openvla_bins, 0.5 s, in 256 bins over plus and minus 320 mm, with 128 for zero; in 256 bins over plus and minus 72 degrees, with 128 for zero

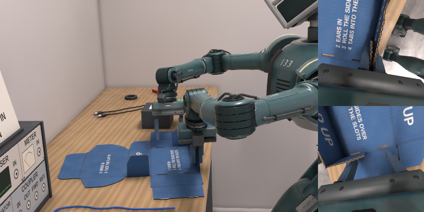R 36 105 1656, 5 100 1, -100 5 2, 70. L 116 161 1459, 5 86 51, 100 -6 1, 9. Base. Camera 595, -5 -96 -28

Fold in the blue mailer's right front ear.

136 134 107 128 128 128 161 128 128 128 129 128 128 0 128 128 128
